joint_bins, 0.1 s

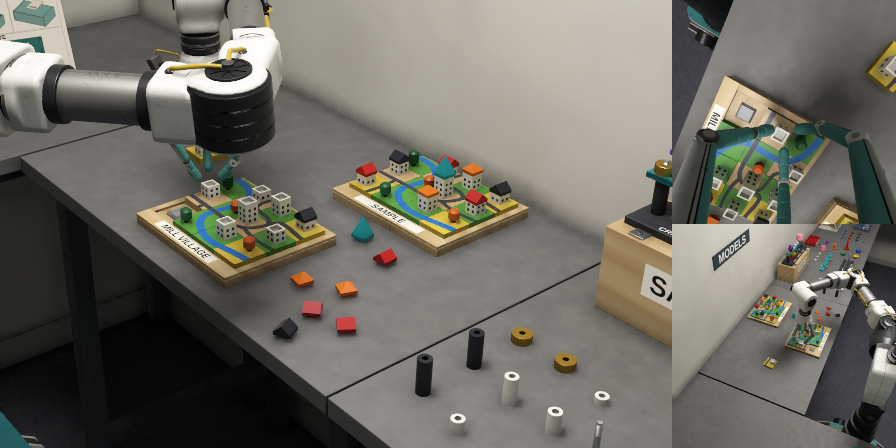R joints 98 59 -86 116 -87 96 -122, 441 -206 67, 1 -2 -100, 100 -1 1, 32, tips 0 -21 199, 20 12 199, -19 11 200. Torso joints 277. Base. Camera -402 -1537 833, 56 67 -48, 77 -63 1

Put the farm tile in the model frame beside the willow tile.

128 115 129 119 128 129 134 50 128 128 128 128 128 128 128 128 128 128 128 128 128
